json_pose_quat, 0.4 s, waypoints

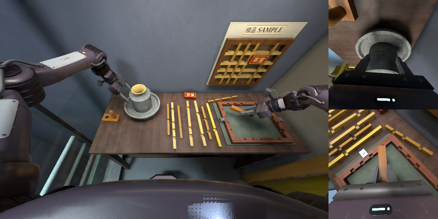R 514 -480 88, 33 47 -82, 81 -58 0, 23. L 619 221 124, -6 -47 -88, 99 -12 0, 76. Base. Head 0 53. Camera 130 -2 619, 60 0 -80, 0 -100 0
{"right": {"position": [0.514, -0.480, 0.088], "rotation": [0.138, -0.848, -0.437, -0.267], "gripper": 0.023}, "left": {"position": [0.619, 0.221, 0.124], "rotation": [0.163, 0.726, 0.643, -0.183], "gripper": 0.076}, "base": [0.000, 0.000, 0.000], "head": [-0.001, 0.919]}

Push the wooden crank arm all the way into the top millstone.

{"right": {"position": [0.521, -0.338, 0.114], "rotation": [0.148, -0.835, -0.463, -0.259], "gripper": 0.000}, "left": {"position": [0.619, 0.221, 0.123]}}
